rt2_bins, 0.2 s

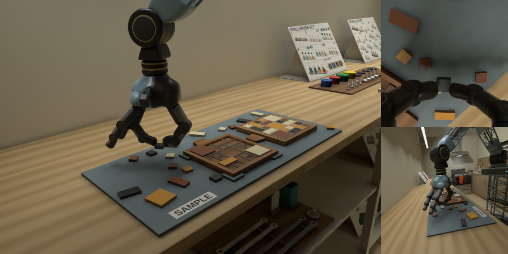R 837 157 61, 1 0 -100, 95 32 1, 14, tips 0 -21 158, 30 116 164, 0 16 161, -30 116 164. Camera 378 738 376, 50 -79 -35, -85 -52 -3

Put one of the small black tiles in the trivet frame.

0 106 99 129 128 129 106 255 128 128 128 128 128 128 128 128 128 128 128 128
